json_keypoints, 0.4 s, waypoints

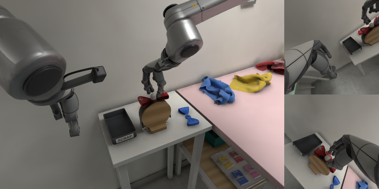R 599 -100 173, 1 0 -100, 98 19 1, 25, tips 15 30 134, 26 70 135, 7 71 135, -11 43 71. L 502 180 239, 0 0 -100, -100 8 0, 19, tips 16 -26 123, 17 -76 123, 7 -47 80, -11 -43 72. Base. Camera 145 166 520, 75 -36 -56, -48 -88 -7
{"right": {"points": [598.3, -100.7, 293.3, 577.2, -104.5, 173.1, 621.3, -96.1, 173.5], "thumb": [15.1, 29.6, 133.8], "index": [25.7, 70.0, 135.2], "middle": [7.1, 71.4, 135.2], "ring": [-11.2, 43.0, 71.2]}, "left": {"points": [503.0, 179.8, 358.6, 482.9, 181.3, 238.7, 522.0, 178.4, 238.5], "thumb": [15.6, -25.8, 122.5], "index": [17.4, -75.6, 123.4], "middle": [6.7, -47.0, 80.2], "ring": [-10.8, -43.3, 71.5]}, "base": [0.0, 0.0, 0.000]}

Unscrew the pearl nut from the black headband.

{"right": {"points": [596.9, -99.4, 296.2, 579.4, -87.1, 176.1, 615.7, -111.9, 176.3], "thumb": [15.4, 30.3, 133.8], "index": [25.7, 70.2, 135.2], "middle": [7.1, 71.2, 135.2], "ring": [-11.2, 43.0, 71.4]}, "left": {"points": [503.0, 180.9, 358.2, 482.8, 182.3, 238.3, 522.0, 179.4, 238.1], "thumb": [15.7, -25.9, 122.6], "index": [17.3, -75.7, 123.4], "middle": [6.6, -47.3, 80.7], "ring": [-10.7, -43.3, 72.0]}, "base": [0.2, 0.1, 0.000]}
